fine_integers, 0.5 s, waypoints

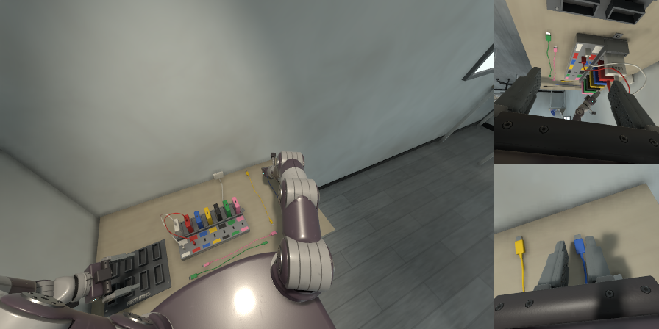R 628 -420 48, 71 -10 -70, -14 -99 0, 26. L 298 281 193, 15 -67 -73, 99 8 13, 94. Base. Camera 15 -30 910, 61 -26 -75, -39 -92 0
62753,-42002,4759,28428,-2011,11896,2642,29788,28069,19254,17105,17662,-5257,9400,0,0,0

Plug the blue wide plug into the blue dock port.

63919,-42376,1211,28737,-1036,12100,2473,29787,28124,19232,17107,17665,-5258,9400,13,8,0
